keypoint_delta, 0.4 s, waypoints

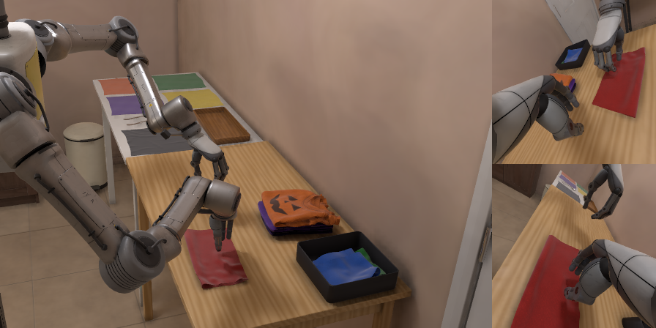R -45 903 1338, 0 100 1, 2 -1 100, 34, tips 14 25 134, 25 76 135, 7 76 135, -11 77 131. L -90 829 1556, 0 100 0, -91 0 41, 34, tips 14 -26 134, 25 -76 135, 6 -76 135, -11 -77 131. Base. Camera 1747, 2 44 90, 100 -4 0

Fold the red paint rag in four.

R485531514512500509487499498t500500500i500500500m500500500 L496496504506500499496500500t499500500i500500500m500500500r500500500 B500500500
